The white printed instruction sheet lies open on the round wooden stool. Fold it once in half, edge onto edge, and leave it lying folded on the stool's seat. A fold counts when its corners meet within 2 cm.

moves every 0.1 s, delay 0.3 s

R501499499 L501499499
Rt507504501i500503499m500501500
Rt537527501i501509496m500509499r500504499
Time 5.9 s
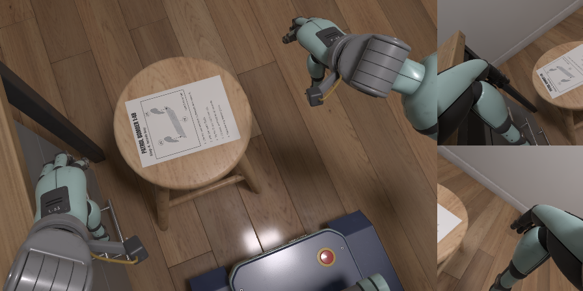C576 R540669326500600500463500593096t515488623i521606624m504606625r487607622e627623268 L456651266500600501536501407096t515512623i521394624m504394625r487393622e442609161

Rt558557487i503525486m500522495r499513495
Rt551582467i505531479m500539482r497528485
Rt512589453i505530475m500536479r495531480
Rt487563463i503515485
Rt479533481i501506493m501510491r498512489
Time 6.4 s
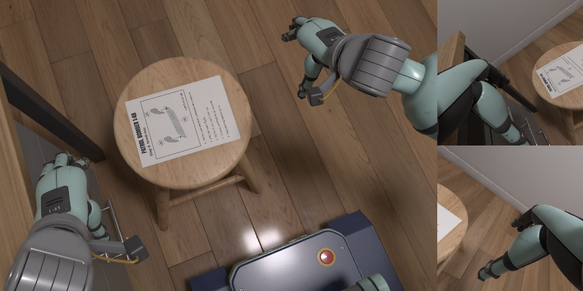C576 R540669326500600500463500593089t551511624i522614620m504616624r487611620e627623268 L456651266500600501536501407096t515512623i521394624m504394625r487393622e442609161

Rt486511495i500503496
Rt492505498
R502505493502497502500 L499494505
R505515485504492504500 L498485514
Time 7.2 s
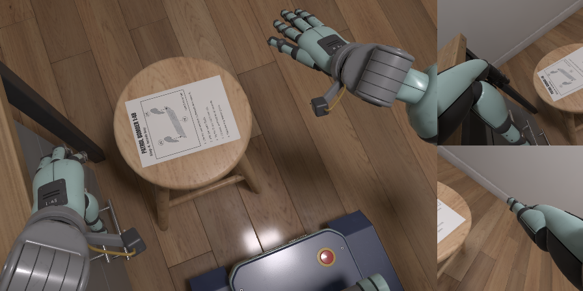C576 R541672323497600503458496591029t556603575i526640601m505654602r483645598e631625266 L455648269500600501536501407096t515512623i521394624m504394625r487393622e442610164

R507532477506484507500t497501500 L497485537
R507532478506484508500 L498490539
R506532479506485508500t496502500 L498497540500501500500
R505532480507485507500t501500500 L499503539
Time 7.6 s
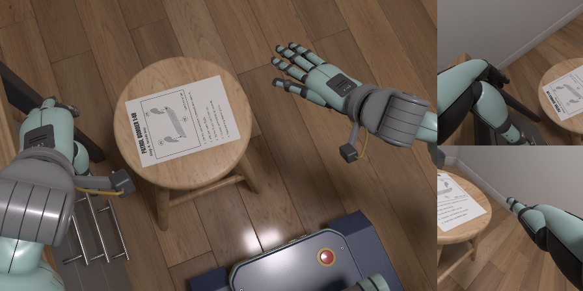C576 R544686313486599510440484578029t558603575i526640601m505654602r483645598e643630257 L454639284500600500535500406096t515512623i521394624m504394625r487393622e445610180

R504533479507484507500 L499509539501501501500
R503532480506484508500 L500514537501501501500
R501531480506484508500t502499500 L500519534501501500500
R500530481506485507500t501500500 L500523532501501500500
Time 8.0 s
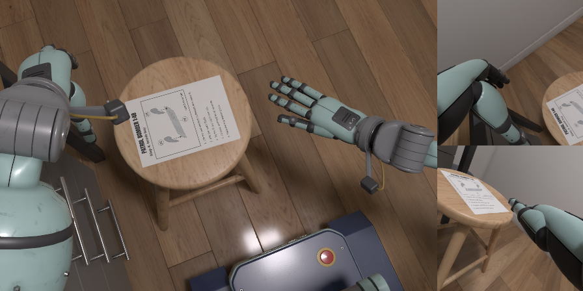C576 R546701304473595515426469560028t554604575i526640601m505654602r483645598e649634250 L453637302501600499533499406096t515512623i521394624m504394625r487393622e451609197

R500528483506486507500t499500500 L501523528
R499522487504488506500 L501520520
R500513491503493503500t501500500 L501513511
R500504495501497501500t499501500 L501505503
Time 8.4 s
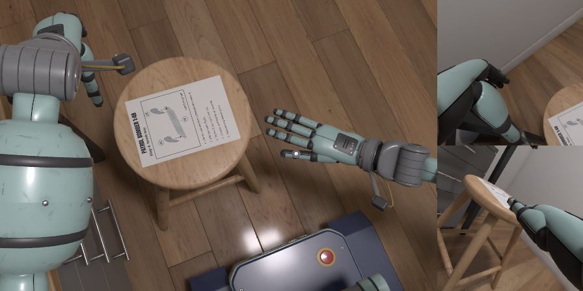C576 R546715296459590516418456537029t557603575i526640601m505654602r483645598e646636248 L453645318501600499532499405096t515512623i521394624m504394625r487393622e459608211

hold
Rt501500500
hold
hold
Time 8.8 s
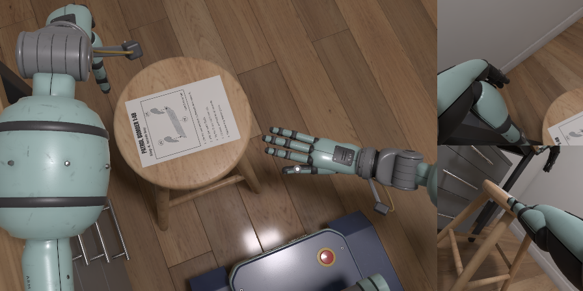C576 R546722293452587514417450525029t557604575i526640601m505654602r483645598e641638247 L454652324500600500531499405096t515512623i521394624m504394625r487393622e465607217

Rt499500500
R501497498t498501500
L501498497
Rt499500500
hold
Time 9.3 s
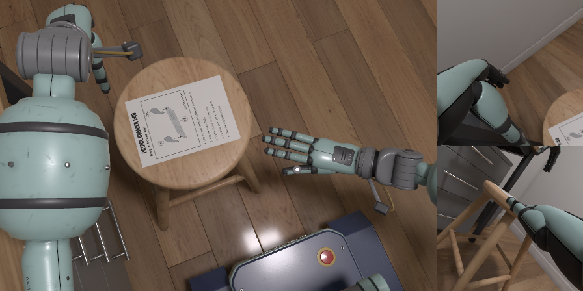C576 R546722293452587514417450525029t558603574i526640601m505654602r483645598e641638248 L453651324500600500531500405096t515512623i521394624m504394625r487393622e464608216

hold
Rt500501500
L501498499e511500511
Le517505512
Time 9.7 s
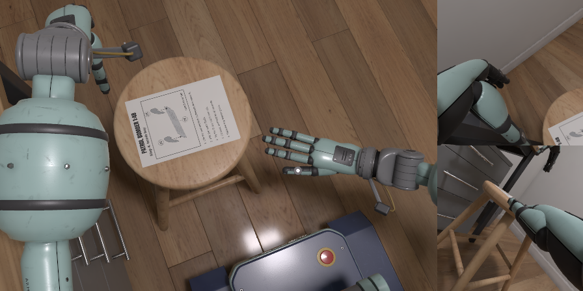C576 R546721293452587514417450525029t556603574i526640601m505654602r483645598e641638248 L453651324500600500532500405096t515512623i521394624m504394625r487393622e464608216

Le521508512
Le522508512
Le521506513
Le522504513
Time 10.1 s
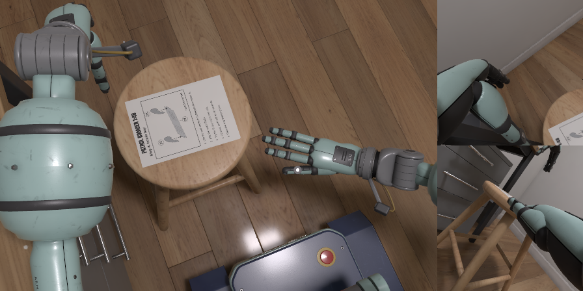C576 R546721292452587514417450525028t556604574i526640601m505654602r483645598e641638248 L453651324500600500532500405096t515512623i521394624m504394625r487393622e466610217

Le522502513
Le521500514
Le520499514
Le520498514
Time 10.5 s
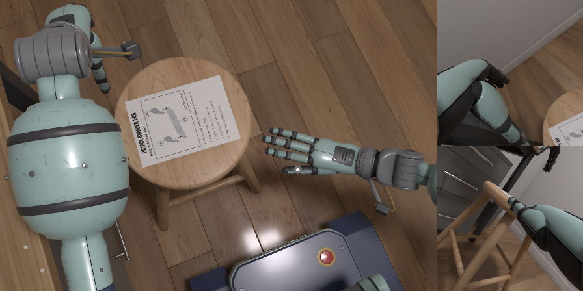C576 R546721292452587514417450525028t556604574i526640601m505654602r483645598e641638248 L453651324501600500532500405096t515512623i521394624m504394625r487393622e474615219

Le518496514
hold
hold
hold
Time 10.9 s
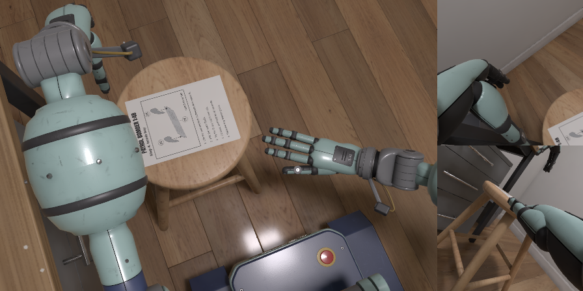C576 R546721292452587514417450525028t556604574i526640601m505654602r483645598e641638248 L453651324501600500532500405096t515512623i521394624m504394625r487393622e483618221

R500501499 L500500498
R500507499e491510500 L501507499e501500508
R500515498e493519500 L501515499e501509508
R501521498e494523502 L501521498e500515507
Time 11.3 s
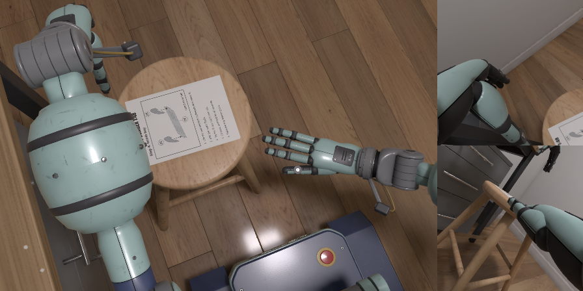C576 R546722293452587514417450525028t556604574i526641601m505654602r483645598e641638248 L453651324500600500532500405096t515512623i521394624m504394625r487393622e485619222

R500518500e494520504 L500518498e499513507
R500512499e494514504 L500512498e499507507
hold
R501499499
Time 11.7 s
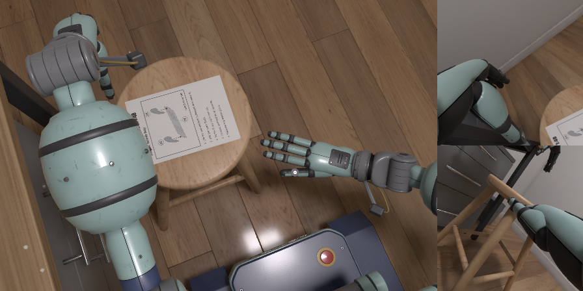C576 R546729292452587514417450525028t556604574i526641601m505654602r483645598e641644247 L454659324500600500532500405096t515512623i521394624m504394625r487393622e486625223

hold
hold
hold
L504508490e494502495
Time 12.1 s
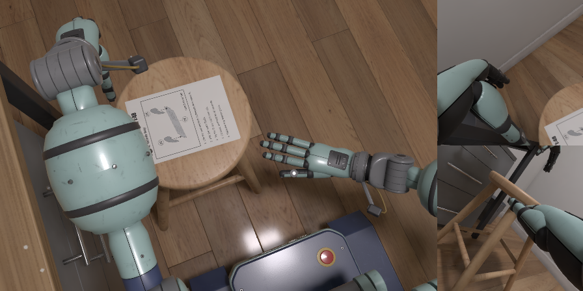C576 R546731293452587514417450525028t556604574i526641601m505654602r483645598e641648247 L453661324500600500532500405096t515512623i521394624m504394625r487393622e486629223

L508518482e490512483
L510527477e488515478
L511530477500501500500e489514477
L511533477e496514480
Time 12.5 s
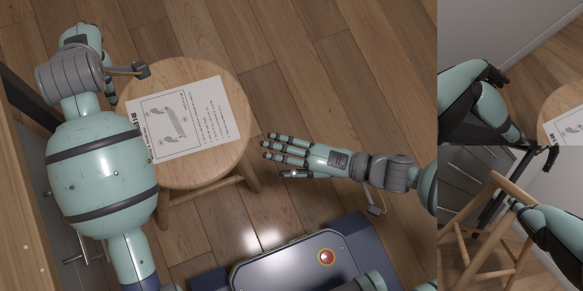C576 R546731292452587514417450525028t556604574i526641601m505654602r483645598e641648247 L455664322500600500532500405096t515512623i521394624m504394625r487393622e485630221

L510534479
L509534482
L508535484
L507530488
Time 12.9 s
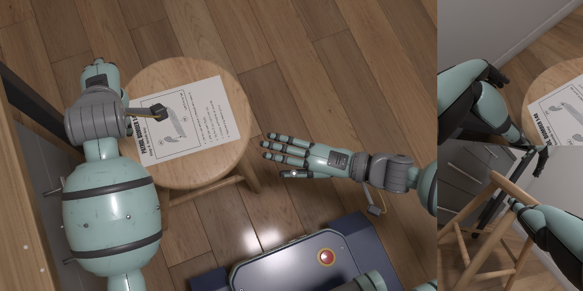C576 R546731292452587514417450525028t556604574i526641601m505654602r483645598e641648247 L459678312500600500531500405096t515512623i521394624m504394625r487393622e481639208

L505524491
L503513495
hold
hold
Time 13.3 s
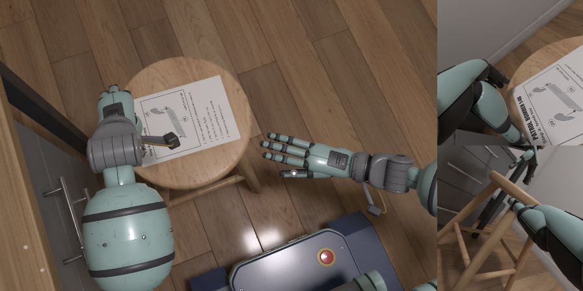C576 R546731292452587514417450525028t556604574i526641601m505654602r483645598e641648247 L462692307500600500531500405096t515512623i521394624m504394625r487393622e483645201

hold
hold
L500509499
L500518499e499495508
L501519498e496494508
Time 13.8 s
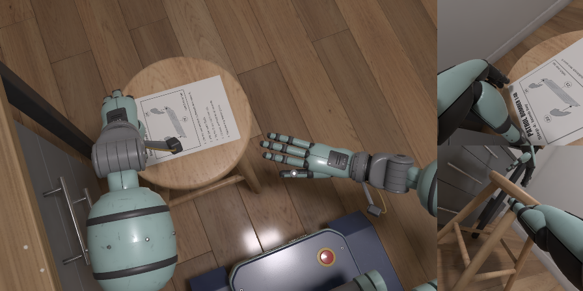C576 R546731292452587514417450525028t556604574i526641601m505654602r483645598e641648247 L462695306500600500531500405096t515512623i521394624m504394625r487393622e484646200

L499514498e496493508
L500510498
R500499499 L500510497
L501510497
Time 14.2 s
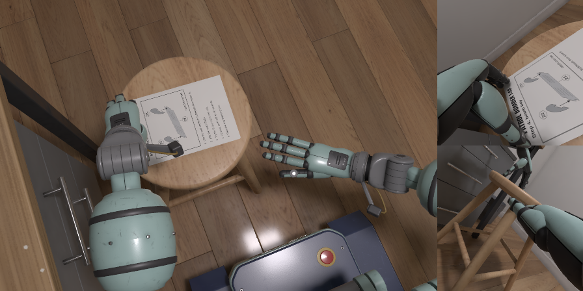C576 R546731292452587514417450525028t556604574i526641601m505654602r483645598e641648247 L462702306500600500531500405096t515512623i521394624m504394625r487393622e483646200

Lm500498501
Lm500497501
Lm500496501
hold
Lm500495501e507496512
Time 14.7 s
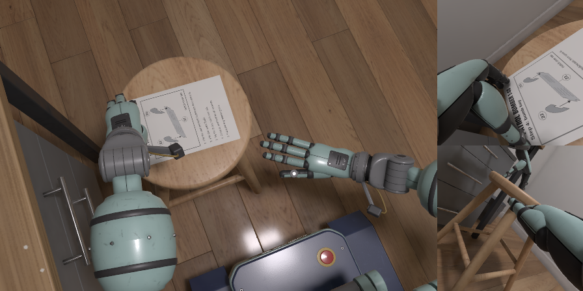C576 R546731292452587514417450525028t556604574i526641601m505654602r483645598e641648247 L462702307499600502531503405096t515513623i521394624m504396625r487393622e483646200

Le513498514
Lt501499501e515498514
Lm499494501
Lm499494500
hold
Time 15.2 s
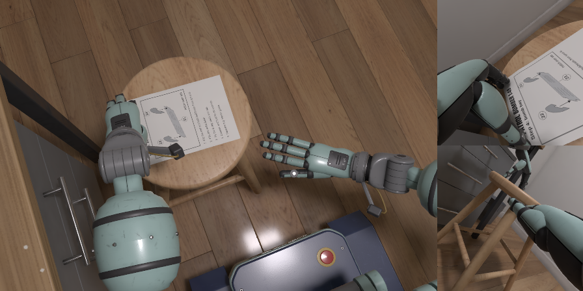C576 R546731292452587514417450525028t556604574i526641601m505654602r483645598e641648247 L462702307499600503531503405096t515513623i521394624m504395625r487393622e485646200

hold
R500499499500501500500 L505505502497505502500
R500499499500502500500 L510502508498510505500m500494500e493488516
R500499499500502500500 L514501512498513504500e492485519
R500498499500502500500 L515501512499515501500t502498501
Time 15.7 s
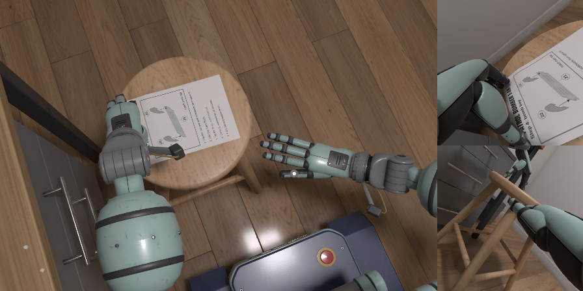C576 R546731292452587514417450525028t556604574i526641601m505654602r483645598e641648247 L462702307499600503531503405096t515512623i521394624m504395626r487393622e487647201

R501498499500502500500 L519500512500516499500m501500500
R501498499500502500500 L520500510500517499500
R500499498500502500500 L521500509500517500500m501501499
L524500507500517500500t502498501m500502499
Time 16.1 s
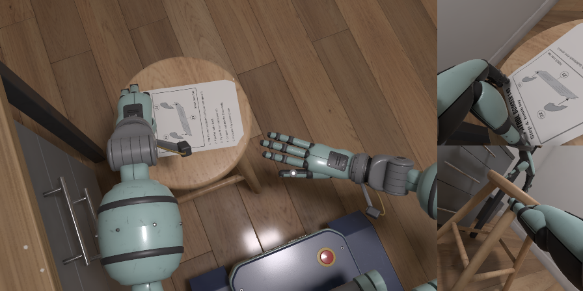C576 R546731292452587516418450527028t556604574i526641601m505654602r483645598e642649246 L467702312493600502513503401096t514513623i521394624m503390626r487393622e485644205

R500498499500502500500 L526500505500517499500m500503500
R500497499 L526500503500516499500
R500498498500502500500 L524500501500515500500t502497501m500502500
L521500499500512500500m501502500
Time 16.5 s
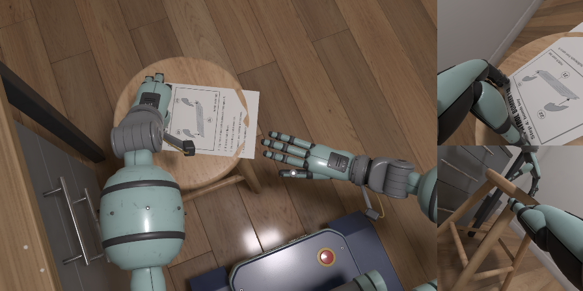C576 R546731292453587517419450530028t556604574i526641601m505654602r483645598e642650244 L476702316494600503488502401096t515513623i521394624m504391625r487393622e485640210

R500499499501501500500 L514500498500507499500m501502500
hold
hold
Lm500501501
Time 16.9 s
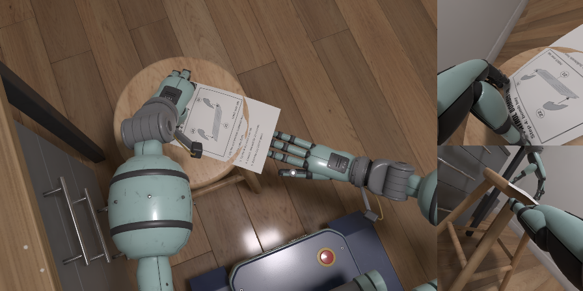C576 R546730292453587518419450532028t556604574i526641601m505654602r483645598e643650242 L485702318494600504467502406096t515512623i521394624m504393625r487393622e486639213

hold
R499494499
R498485499
R496478500
R495473500499499500500
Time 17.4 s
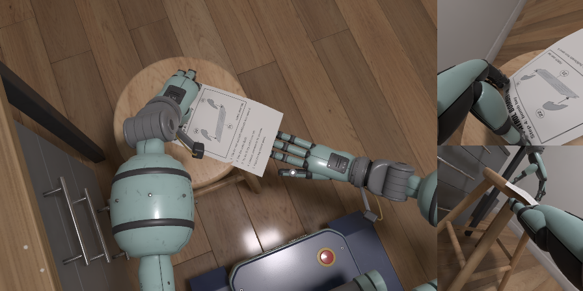C576 R546730292454587519420450532028t556604574i526641601m505654602r483645598e643650242 L486702318495600504465502406096t516512623i521394624m504394625r487393622e487638213

R493472501
R491474503
R487476504
R485476505 Lt500498500
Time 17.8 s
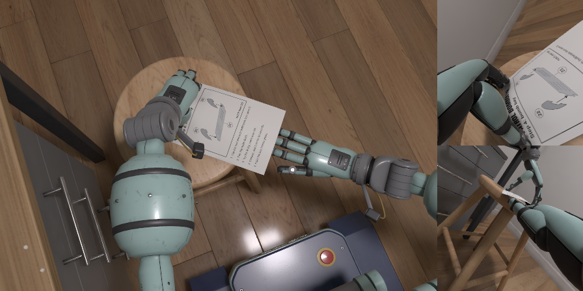C576 R544722293454587518419450532028t556604574i526641601m505654602r483645598e647648244 L486702318495600504465502406096t516512623i521394624m504394625r487393622e487638213

R483478505 Lt500497500
R481482506
R478485508
R476489509 Lt500498501
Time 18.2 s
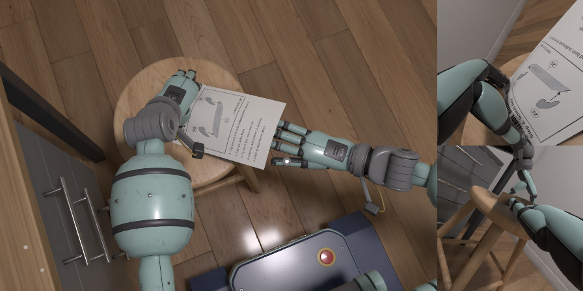C576 R539711295454587518419450532028t556604574i526641601m505654602r483645598e649644249 L486702318495600504465502406096t516512623i521394624m504394625r487393622e487638213

R476496509 Lm501500500
R476504507 Lt501497501
R479509506 L501498497
R484512505 L501495497t500498500
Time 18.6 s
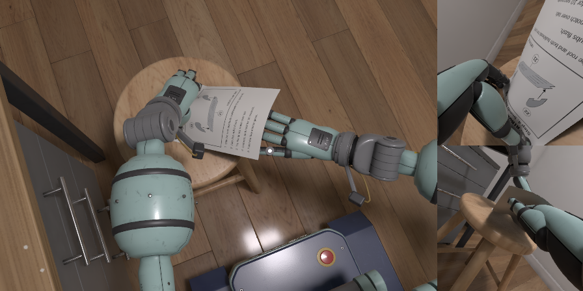C576 R529705299454587518419450532028t556604574i526641601m505654602r483645598e642642255 L486702318495600504465503406096t515510623i521394624m504394625r487393622e487639213

R490512503 L499487502
R494509501 L495478510t499503500m499500500
R494508501 L492474515t499505500
R491510502 L492476514
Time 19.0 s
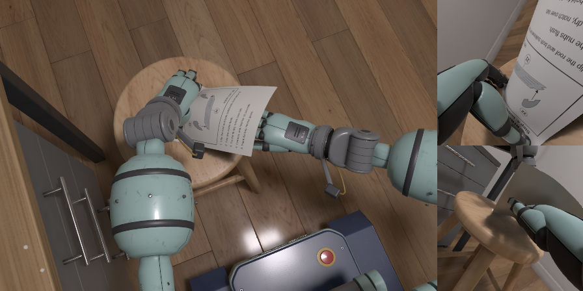C576 R520708302454587518419450532028t556604574i526641601m505654602r483645598e631643257 L486702318495600504465502406096t516507624i521394624m505394625r487393622e486639213

R489512502 L494482509
R491513502 L497489504
R494510501 L500494500
hold
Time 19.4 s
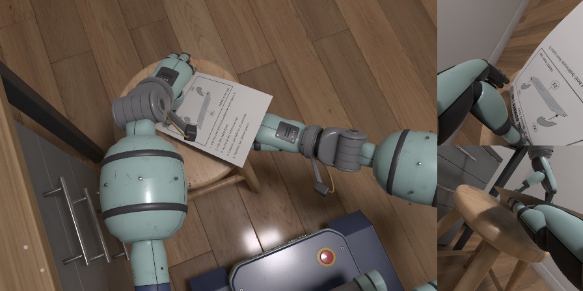C576 R517713304454587518419450531028t556604574i526641601m505654602r483645598e624644256 L483693324495600504465502406096t515511623i521394624m504394625r487393622e485633219

R500499498 L501498498
hold
hold
hold
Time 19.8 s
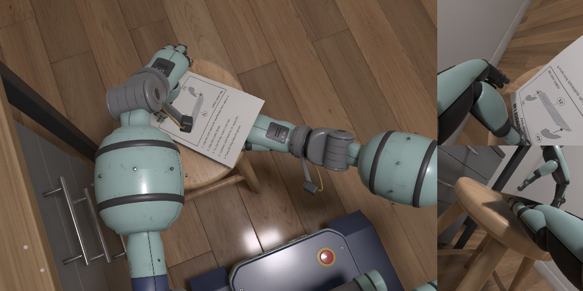C576 R513718305454587518419450531028t556604574i526641601m505654602r483645598e617644256 L482690326495600504465502406096t515512623i521394624m504394625r487393622e485631220

hold
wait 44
R507499496500498501500 L503500492499502498500t500498501i500502501m500502500r500503500
R515499493500495501500 L506504486498503495500
R521499492500494500500 L507506483498504493500m500502500r500502500
